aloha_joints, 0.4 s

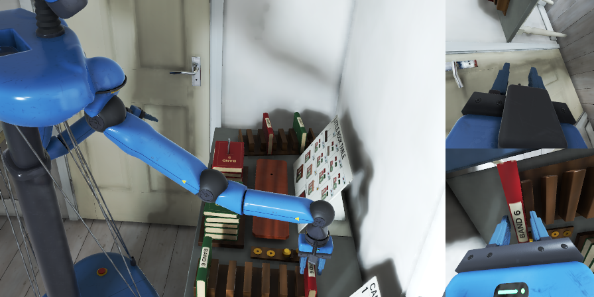R joints 51 53 40 0 -93 -101, 473 -708 110, -1 0 -100, -76 65 0, 42. L joints 4 -28 140 4 -57 -95, 430 228 158, 81 0 -58, -58 0 -81, 43. Torso joints 620. Base. Camera -314 -1332 1209, 48 67 -57, 82 -57 2
[0.078, -0.497, 2.438, 0.079, -0.992, -1.658, 0.45, 0.896, 0.926, 0.692, -0.006, -1.622, -1.764, 0.44, 0.620, 0.000, 0.000, 0.000]

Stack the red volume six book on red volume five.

[0.078, -0.497, 2.438, 0.078, -0.992, -1.658, 0.45, 0.896, 0.927, 0.693, -0.006, -1.624, -1.764, 0.02, 0.620, 0.000, 0.000, 0.000]
